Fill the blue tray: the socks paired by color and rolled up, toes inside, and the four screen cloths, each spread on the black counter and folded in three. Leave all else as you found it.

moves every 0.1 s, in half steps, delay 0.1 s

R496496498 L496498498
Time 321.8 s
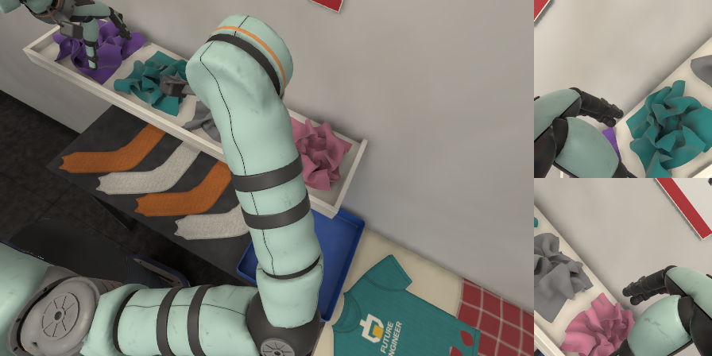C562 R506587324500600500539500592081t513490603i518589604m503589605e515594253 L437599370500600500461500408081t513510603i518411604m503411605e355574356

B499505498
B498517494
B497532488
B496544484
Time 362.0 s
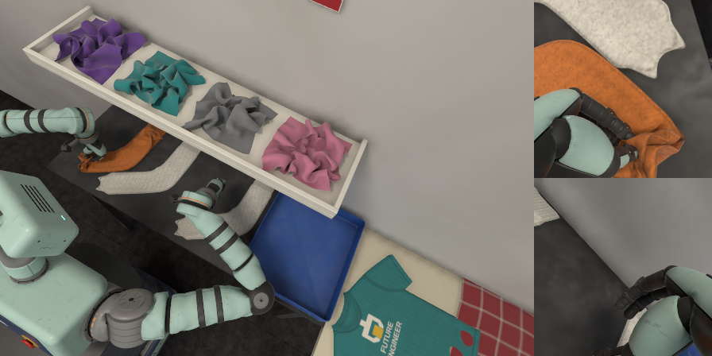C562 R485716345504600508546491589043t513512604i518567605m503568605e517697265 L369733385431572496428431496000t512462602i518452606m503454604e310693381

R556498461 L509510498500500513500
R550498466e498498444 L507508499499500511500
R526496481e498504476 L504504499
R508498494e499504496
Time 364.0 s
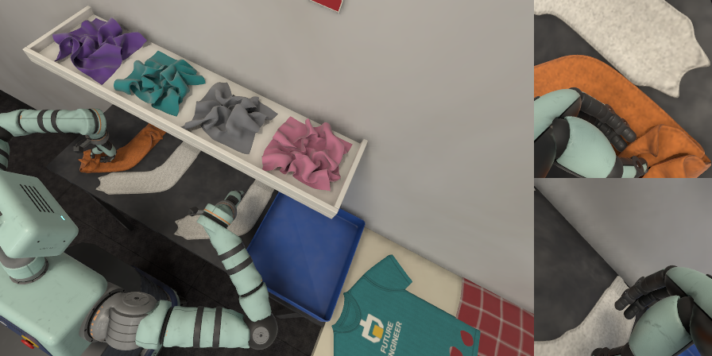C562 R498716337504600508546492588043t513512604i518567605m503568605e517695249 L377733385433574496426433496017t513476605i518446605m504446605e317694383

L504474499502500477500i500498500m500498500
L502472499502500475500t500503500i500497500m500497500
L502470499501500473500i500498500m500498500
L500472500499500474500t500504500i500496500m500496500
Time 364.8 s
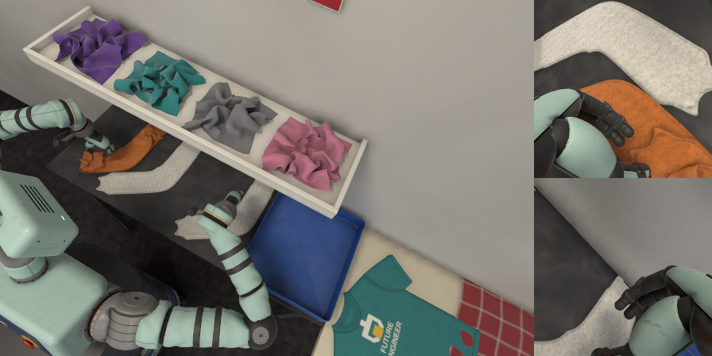C562 R498716337504600508546492588043t513512604i518567605m503568605e517695249 L379724385458591498409458495029t512481605i518440605m504440605e308698380

hold
L486496496501500486500t500502500i500498500m500498500
L473494496501500473500
L468492496501500467500t500505500i500495500m500496500e442540462
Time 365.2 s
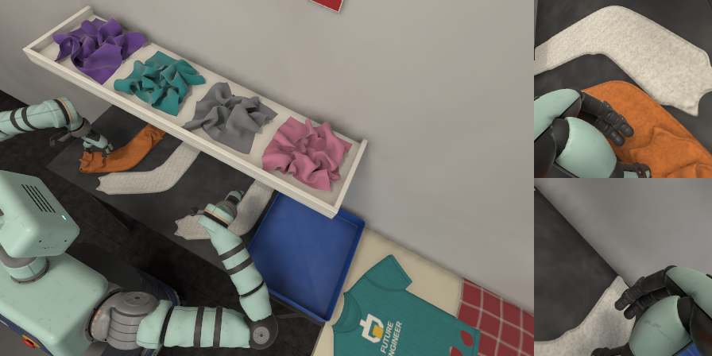C562 R498716337504600508546492588043t513512604i518567605m503568605e517695249 L377724385467594498406467495031t512482605i518439605m504439605e302701377

L468492496501500467500t500502500i500499500m500499500
L469494497501500467500t500506500i500495500m500495500
L470494499501500467500t500502500i500499500m500498500
L469492497501500467500t501506500i500494500m500494500
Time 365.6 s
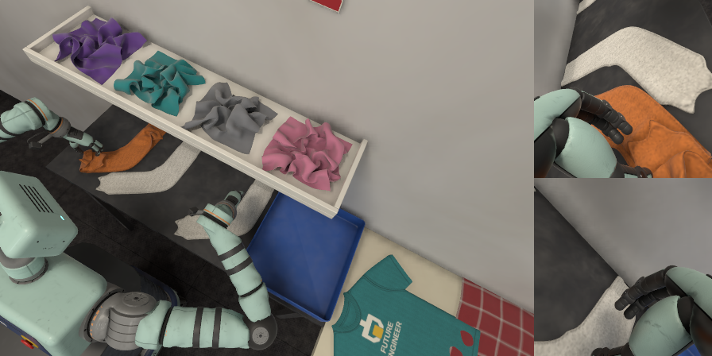C562 R498716337504600508546491588043t513512604i518567605m503568605e517695249 L372723385490599500401490494038t512486605i518435605m503435605e292708369

L469494497501500470500t501501500i500499500m500499500
L473504496501500470500t500505500i500495500m500495500
L476512497503500469500t500502500i500499500m500499500e499588449
L476516497503500469500t500505500i500495500m500495500e506588445
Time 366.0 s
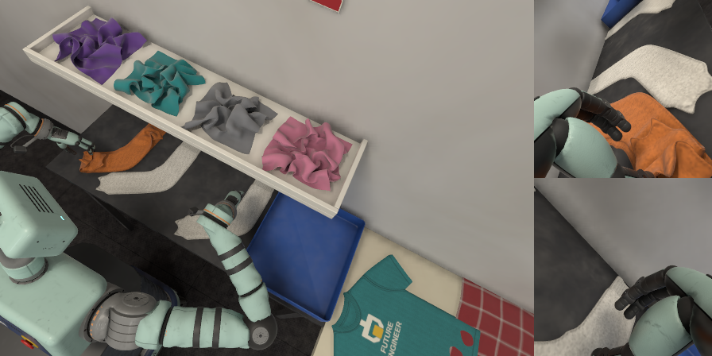C562 R498716337504600508546491588043t513512604i518567605m503568605e517695249 L367723385514599501401514494046t513490605i518432605m503431605e285721357

L479518497501500470500t500502500i500498500m500498500e512578446
L487526497500500479500t500502500i500498500m500498500e517562455
L496534498500500487500e520550465
L500536497501500492500e523544468
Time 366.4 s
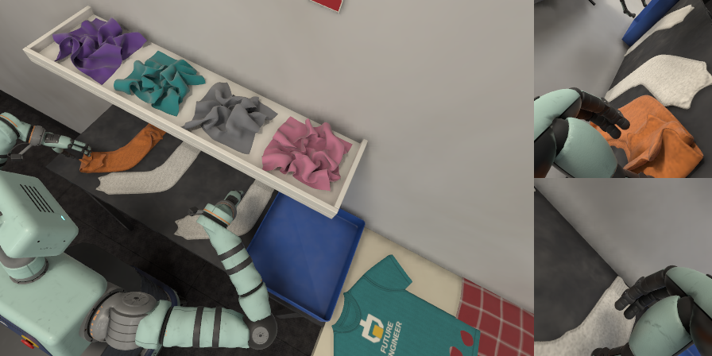C562 R498716337504600508546491588043t513512604i518567605m503568605e517695249 L363729385533594502406533494051t513493605i518429605m503429605e287739345

L502534499501500492500
L502520499
L500506497
hold
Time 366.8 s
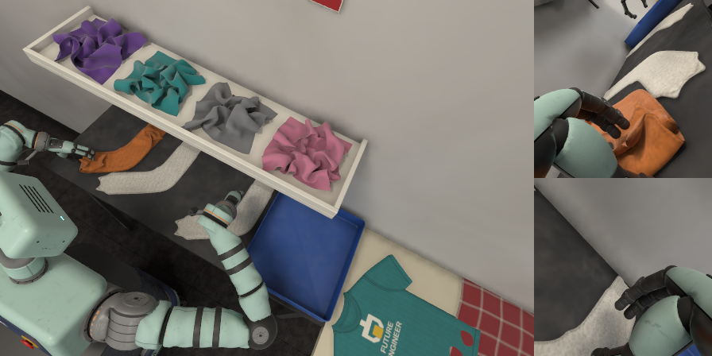C562 R498716337504600507546492588043t513512604i518567605m503568605e517695249 L364735384538592502408538494051t512493605i518429605m503429605e290747338

hold
L502500499501500507500t500498500i500503500m500503500
L504502499500500516500t500497500i500502500m500501500
L507504499500500518500t501487499i500509499m500505499
L507506499499500517500t501481498i500512499m500506499
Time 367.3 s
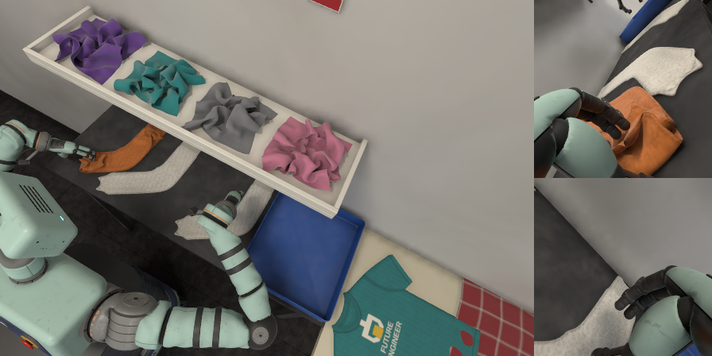C562 R498716337504600508546491588043t513512604i518567605m503568605e517695249 L364736384530595502405530494048t512491605i518431605m503430605e289743342

L506504500t502473494i499518497m500511498
L504498499500500497500t502472490i499520495m500514497
L503496497499500493500t502479492i499516496m500513498
L503496497500500494500t501490497i500509498m500509499
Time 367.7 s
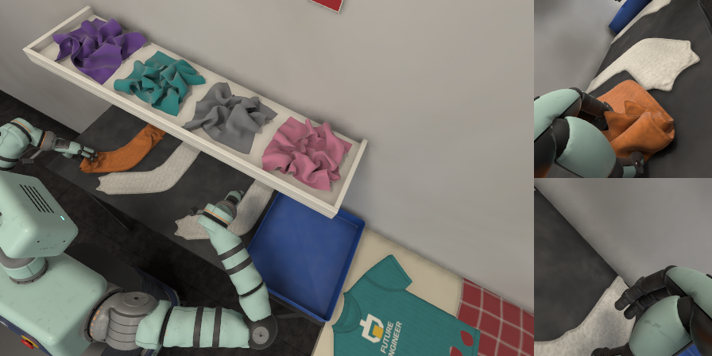C562 R498716337504600507546492588043t513512604i518567605m503568605e517695249 L366737385527596502404527494006t514464599i517449602m503443603e289742343

L502498499502500493500t500497500i500506499
L502498499502500493500t500499501i500505500m500502501
L502498499t500502501i500503500
Lt499503502i500502500m500501501
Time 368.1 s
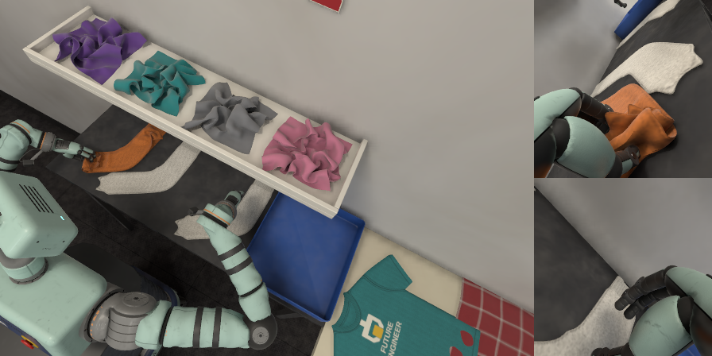C562 R498716337504600507546492588043t513512604i518567605m503568605e517695249 L366737385531595502405531494004t514465601i517450604m503448603e290744342

Lt499504502i501501500
Lt499504502i501500501m500500501
hold
Lt500503501
hold
Lm500501500
L502496499500500503500i500499500
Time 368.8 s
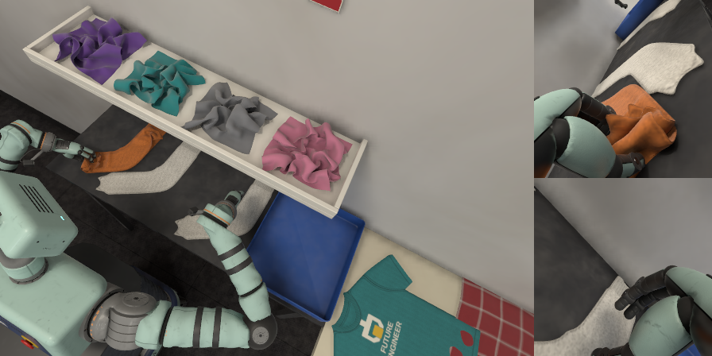C562 R498716337504600507546492588043t513512604i518567605m503568605e517695249 L367737385531595502405531494010t513472604i518450605m503449605e290744342

L502496499500500506500t500498501i500503501m500503501
L502496499499500508500t500497501m500504501
L503492497499500511500i500505500m500504500
L506484498498500523500t500495500i500507499m500506500
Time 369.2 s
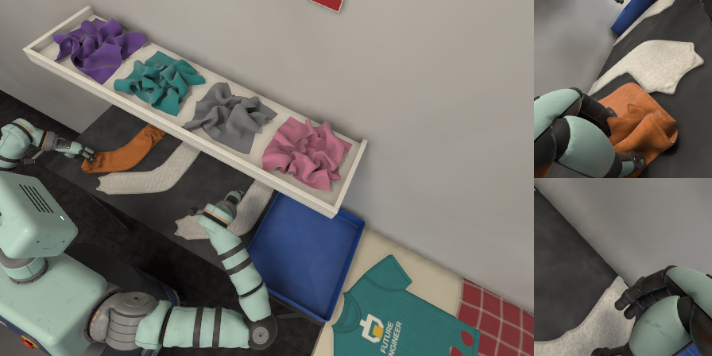C562 R498716337504600507546492588043t513512604i518567605m503568605e517695249 L367736385525597502403525494006t513470605i518452606m503452606e289741345

L507478499499500530500t500494500i500507499m500506500e495434562
L509474498499500533500t500493500i500507499m500506500e500426565
L510476499499500533500t500496499i499507498m500507499
L512480498497500531500t500490497m500504498
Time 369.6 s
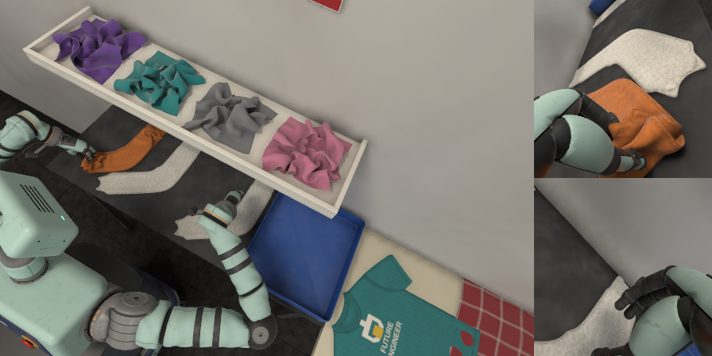C562 R498716337504600507546492588043t513512604i518567605m503568605e517695249 L369732385500600500400500494003t513471607i519456606m503456607e288724359

L514486498499500530500t501477491i498514494m501508495
L514488498499500530500t503465484i497520490m501511493
L514488501498500528500t504461481i496523488m501513493
L516486500498500528500i495522488
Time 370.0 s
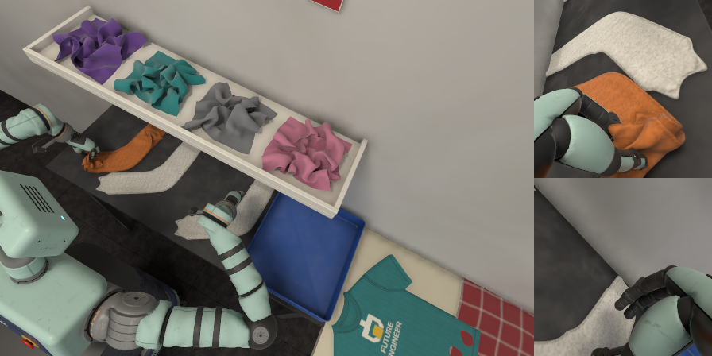C562 R498716337504600507546492588043t513512604i518567605m503568605e517695249 L371730385479598499402479494001t514471606i519457606m505457606e291712367

L512488498499500524500
L504492499500500513500
hold
hold
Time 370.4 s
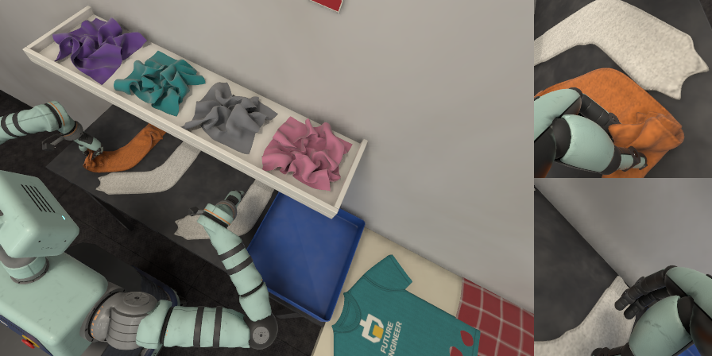C562 R498716337504600507546492588043t513512604i518567605m503568605e517695249 L372729385465594498407465494001t514471606i519457606m505458606e298703374

hold
L506498498499500514500
L514498498498500528500
L518496500499500533500
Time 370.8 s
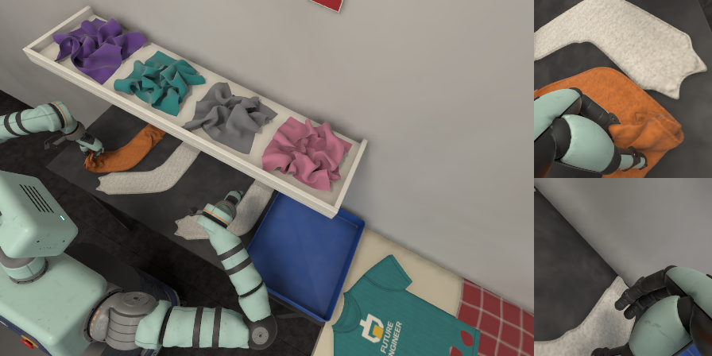C562 R498716337504600507546491588043t513512604i518567605m503568605e517695249 L373729385458591497409458495001t514471606i519457606m505458606e300701375

L517496499499500533500
L514496498499500533500
L513498500499500530500
L513500500501500523500
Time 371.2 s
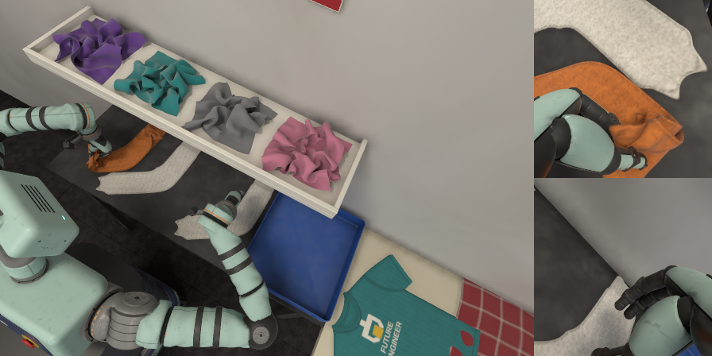C562 R498716337504600507546492588043t513512604i518567605m503568605e517695249 L376728385437578496423437495001t513471606i518457606m505458606e313694382

L514504498500500516500
L514506498499500511500
L513506500501502510500
L513506500500502513500
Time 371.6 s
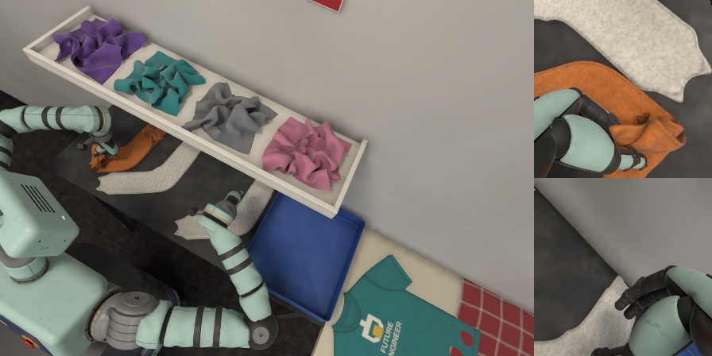C562 R498716337504600507546492588043t513512604i518567605m503568605e517695249 L379730385427568496432427496001t513471606i518458606m505458606e323691385

L512504498499500511500
L507500499
L502498499501500502500
hold
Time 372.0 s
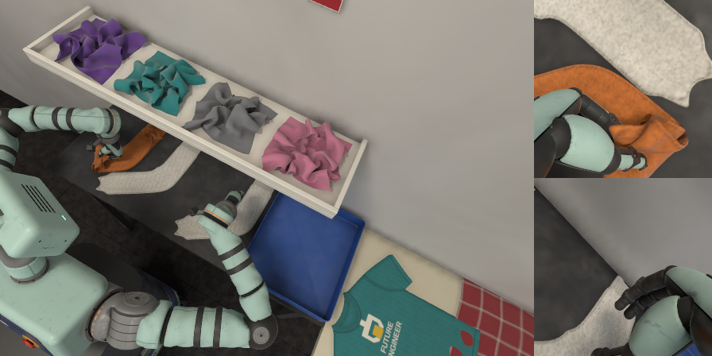C562 R498716337504600508546492588043t513512604i518567605m503568605e517695249 L381731386423564496436423496001t513471606i518458606m505458606e327690386

hold
hold
hold
L497498500
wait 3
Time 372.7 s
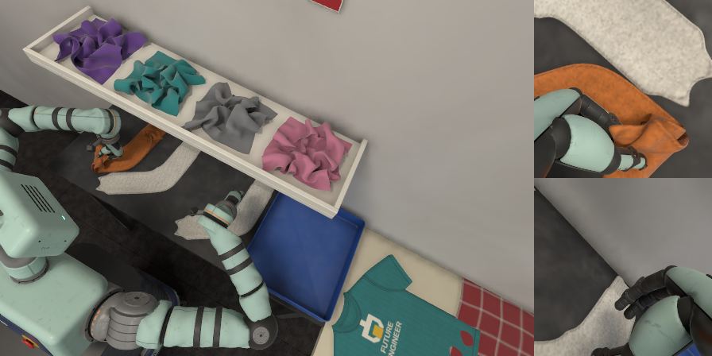C562 R498716337504600508546492588043t513512604i518567605m503568605e517695249 L381731386423564496436423496001t513471606i518458606m505458606e327690386

L502502499499500498500
L504506499500500497500
L507506499500500497500
L507506499500500497500
L507506499500500497500
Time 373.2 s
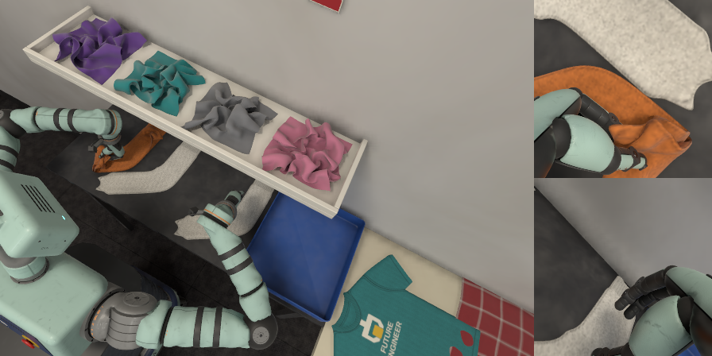C562 R498716337504600508546492588043t513512604i518567605m503568605e517695249 L383733386424565496435424496001t513471606i518458606m505458606e328692386

L506504498500500497500t504462481m500512493
L503500497500500497500t502470486i498515492m499507495
Lt500486495i499503498m499499498
Lt500498498i500492501m500493500
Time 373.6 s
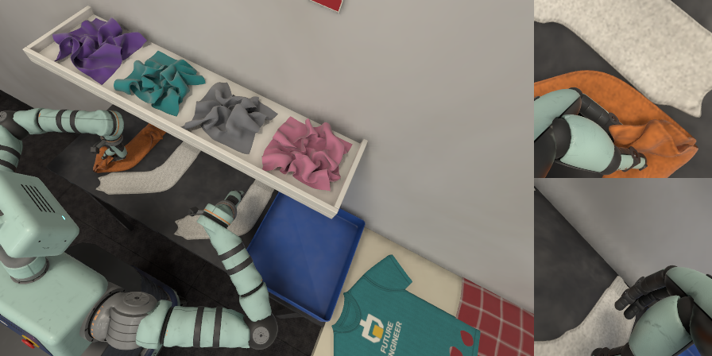C562 R498716337504600508546492588043t513512604i518567605m503568605e517695249 L384734386426567495433425496000t513471606i518458606m503458606e328693386

Lt500500498i500494500m501493500
Li500495499m501494500
hold
Li500500499m500499500
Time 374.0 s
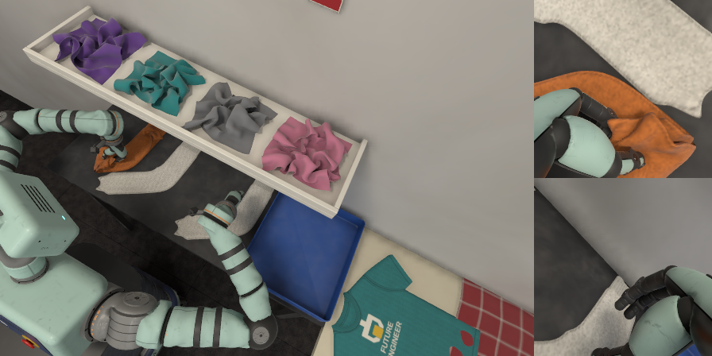C562 R498716337504600508546492588043t513512604i518567605m503568605e517695249 L384734386426567496433426496007t513470604i518451606m503451605e328693386

Lt500503500i500497500m500498500
Lm500498500
L500496500t500504500m500497500
L506496500500500497500
L513496500500500494500i500499500
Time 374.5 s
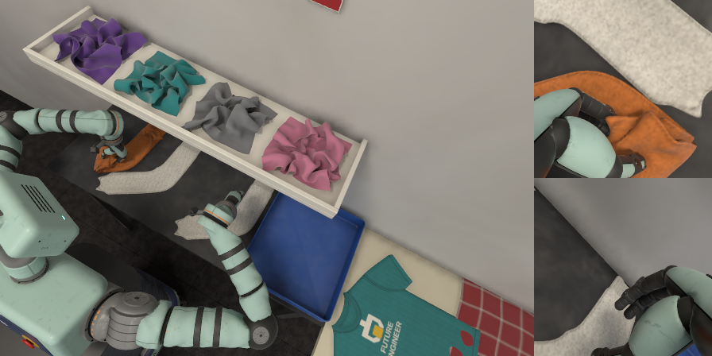C562 R498716337504600508546492588043t513512604i518567605m503568605e517695249 L384734386426567496433426496013t513473604i518448605m503448605e328693386

L514496498500500494500
L514496498500500494500t500501500i500499500m500499500
L516496500502500493500
L516494500501500492500t500504500i500497500m500497500
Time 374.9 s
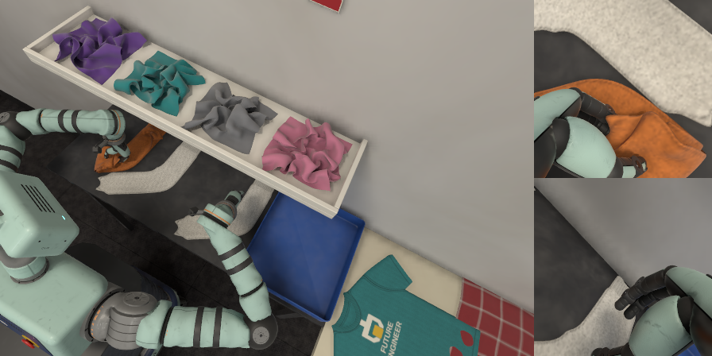C562 R498716337504600508546492588043t513512604i518567605m503568605e517695249 L388733386429570496430429496016t513475604i518446605m503446605e331694386

L507482499502500480500i500496500m500496500
L497468497501500467500m500497500
L493462498502500465500t500505500i500495500m500495500
L492464499502500465500t500503500i500497500m500497500
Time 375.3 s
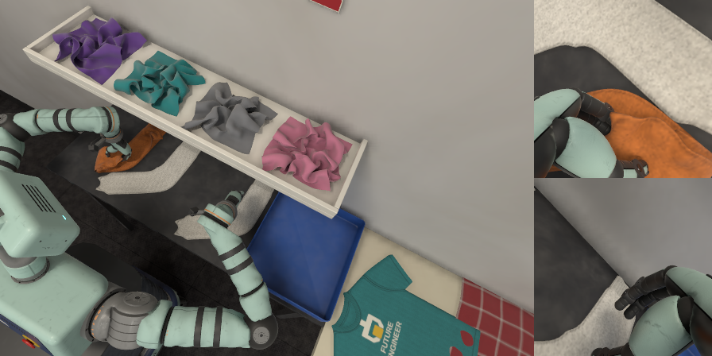C562 R498716337504600508546492588043t513512604i518567605m503568605e517695249 L390730386440580497421439495022t513478604i518443605m503443605e326696385

L494464500502500465500t500506500i500494500m500494500e458530488
L494466500501500467500
L494480500500500479500
hold
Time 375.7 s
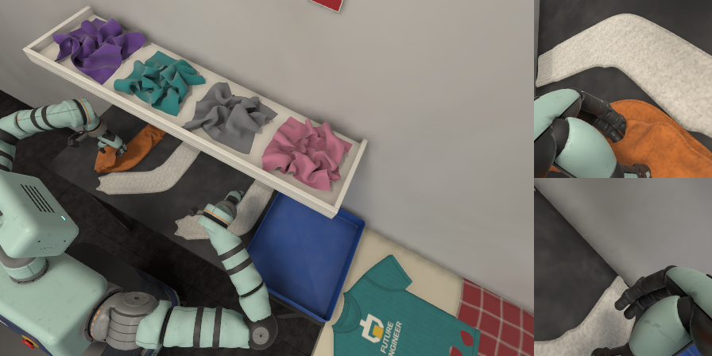C562 R498716337504600508546492588043t513512604i518567605m503568605e517695249 L390723386463593498407463495033t512483604i518438605m503438605e317700383

hold
L500496497
hold
hold
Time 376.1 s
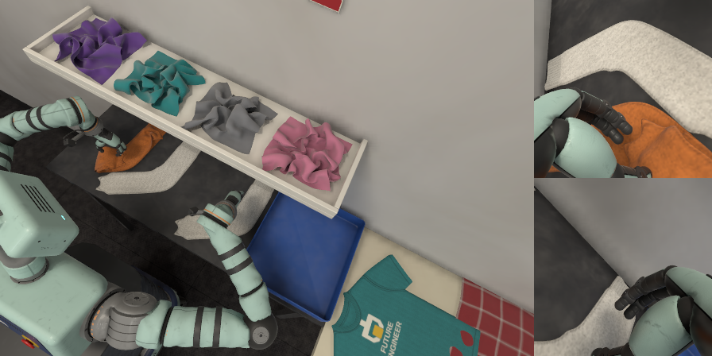C562 R498716337504600507546492588043t513512604i518567605m503568605e517695249 L390723386466594498406466495036t512484604i518436605m503436605e316701382

hold
L489498499501500489500t500503500i500498500m500498500
L480498498502500475500i500497500m500497500
L476496499501500470500t500504500i500496500m500496500
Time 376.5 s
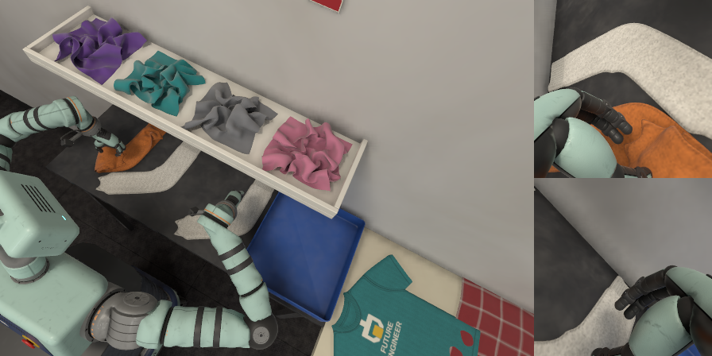C562 R498716337504600508546492588043t513512604i518567605m503568605e517695249 L389723386472596498404472495037t512486604i518436605m503435605e314702382

L474496501501500470500i500498500m500498500
L476498499502500472500t500504500i500496500m500496500
L477498498501500473500i500498500m500498500e466554466
L479498500501500473500t500505500i500496500m500496500
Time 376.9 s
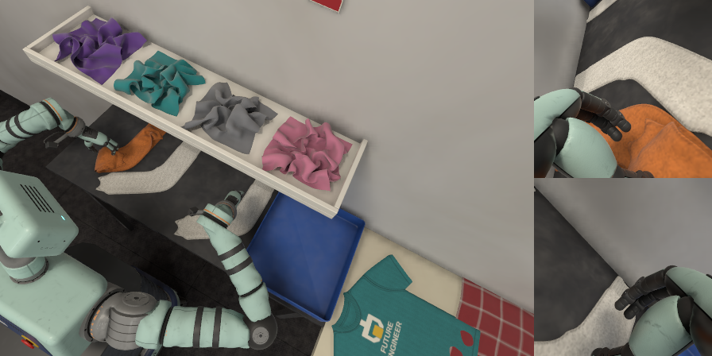C562 R498716337504600508546491588043t513512604i518567605m503568605e517695249 L384723386494600500400494494045t512489604i518432605m503432605e302711375

L476500499501500473500t501502500i500498500m500498500
L477508498502500475500t501504500i500496500m500496500
L480516498502500477500t500502500i500498500m500498500
L480520498500500479500t500504500i500497500m500497500
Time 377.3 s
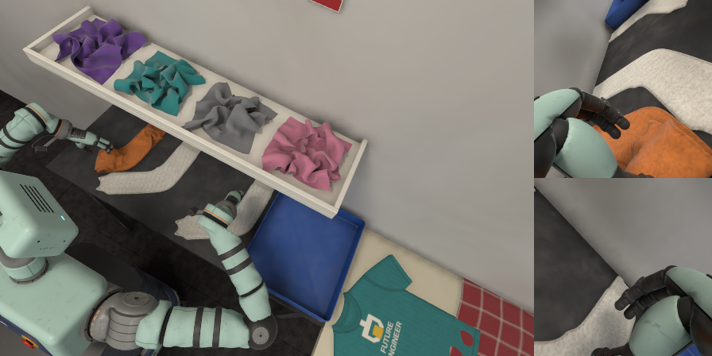C562 R498716337504600508546491588043t513512604i518567605m503568605e517695249 L380724386515599501401515494052t513493604i518428605m503428605e296724366

L482522497500500482500t500502500
L490528498501500489500
L497532497500500494500t500499500i500501500m500501500e512544471
L500534497502500496500i500501500m500501500
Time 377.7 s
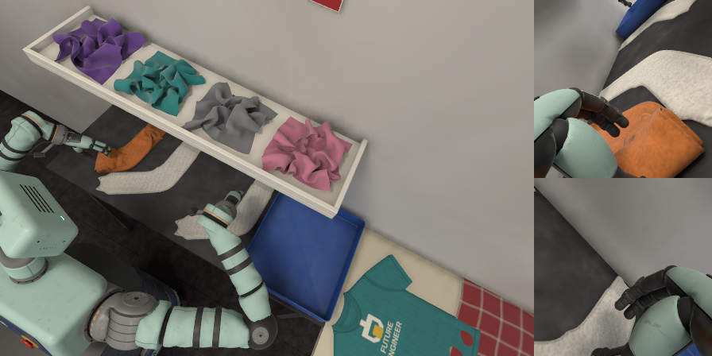C562 R498716337504600508546491588043t513512604i518567605m503568605e517695249 L378730386527596501404527495056t513495604i518426605m503426605e294736356

L502532499500500497500
L500518500
L499504498
hold
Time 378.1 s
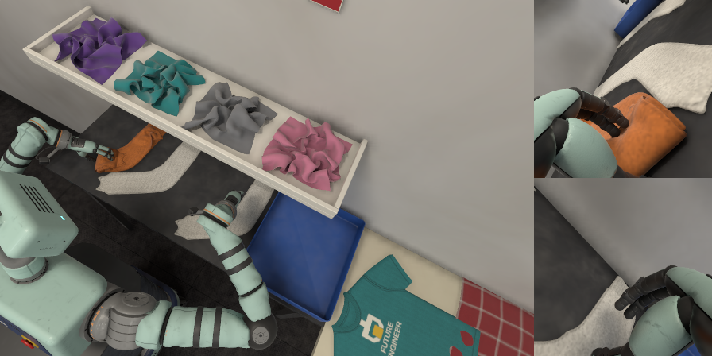C562 R498716337504600508546491588043t513512604i518567605m503568605e517695249 L378736386528596501404528494054t513494604i518427605m503427605e296742351

hold
L503500497500500506500t500498500i500502500m500502500
L506502498500500513500t500495500i500503500
L507502499500500516500t501494500i500503500
L506502500499500514500i500503500m500501500
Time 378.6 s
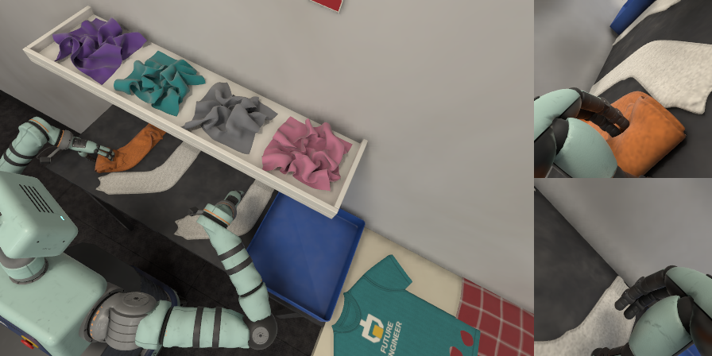C562 R498716337504600508546491588043t513512604i518567605m503568605e517695249 L379737386522598501403522495051t512492604i518429605m503429605e296739355

L504500499500500506500t500495500i500503500m500502500
L504498499500500497500i500503500
L503498497500500494500t500497500i500503500m500503500
L503498497502500493500t500497500
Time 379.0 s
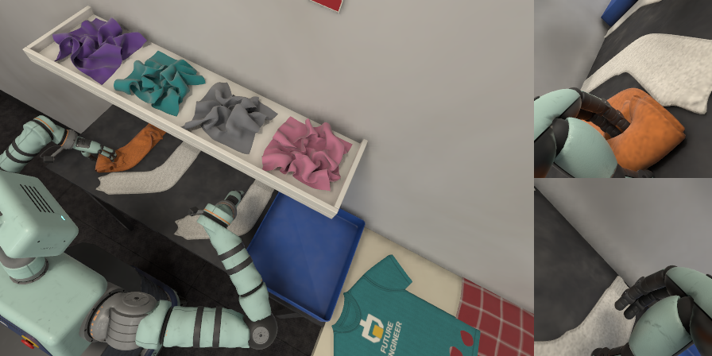C562 R498716337504600508546491588043t513512604i518567605m503568605e517695249 L380737386519598501402519494043t513487604i518432605m503430605e297738356

L504498499501500492500t500497500i500502500m500502500
L506500500t500497500i500502500m500502500
L503500500500500497500t500497500i500502500m500502500
L500500500500500497500t500497500i500502500m500502500
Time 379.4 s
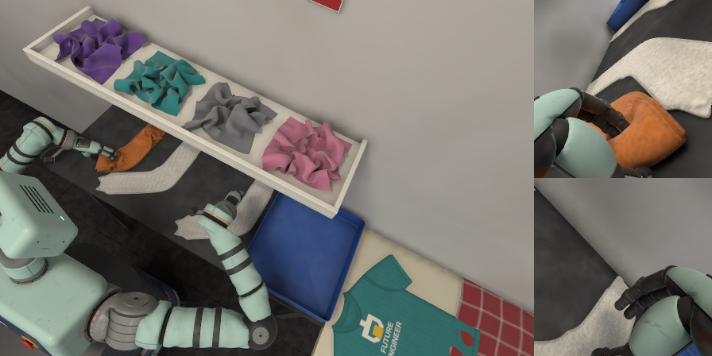C562 R498716337504600508546491588043t513512604i518567605m503568605e517695249 L381737386522597501403522495040t513486604i518434605m503432605e297740355

Lt500497500i500502500
Lt500497500i500502500m500502500
Lt500497500i500502500
L500498497502500496500t500496500i500503500m500503500
